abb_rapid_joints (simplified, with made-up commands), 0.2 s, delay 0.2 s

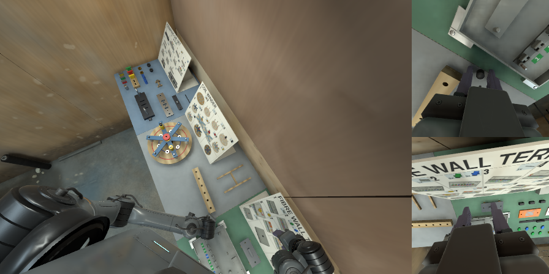R joints -35 10 0 133 45 -101 -9, 220 -324 227, 0 0 -100, -50 -87 0, 46. L joints -5 12 -75 84 6 -71 -31, 106 -35 13, 0 0 -100, -98 19 0, 34. Torso joints 680. Base. Head 29 68. Camera 210 28 968, 33 18 -93, 48 -88 0
T_ROB_R: MoveAbsJ [-34.5,9.6,0.4,133.2,44.7,-101.5,-9.1], v10, fine, tool0;
T_ROB_R: g_MoveTo 45.9;
T_ROB_L: MoveAbsJ [-5.1,11.8,-74.9,84.2,6.2,-71.4,-31.3], v10, fine, tool0;
T_ROB_L: g_MoveTo 34.0;
Set_torso [680.4];
Set_base [0.0,0.0,0.0];
Set_head [28.9,67.9];

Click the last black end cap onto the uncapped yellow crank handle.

T_ROB_L: MoveAbsJ [-5.2,11.9,-75.0,84.3,6.2,-71.3,-31.3], v10, fine, tool0;
T_ROB_L: g_MoveTo 0.0;
Set_head [28.8,67.9];
